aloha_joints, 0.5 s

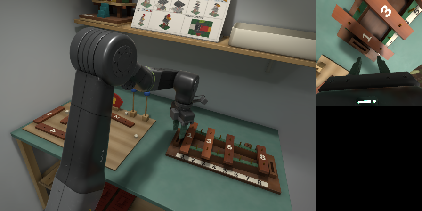R joints 7 30 77 0 73 37, 551 -122 108, 0 0 -100, -70 -72 0, 46. Torso joints 264. Base. Camera -81 -255 606, 80 30 -51, 40 -91 9
[0.130, 0.525, 1.338, 0.007, 1.276, 0.638, 0.42, 0.264, 0.000, 0.000, 0.000]

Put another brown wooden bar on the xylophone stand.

[-0.121, 0.478, 1.461, 0.011, 1.200, 1.199, 0.42, 0.264, 0.000, 0.000, 0.000]
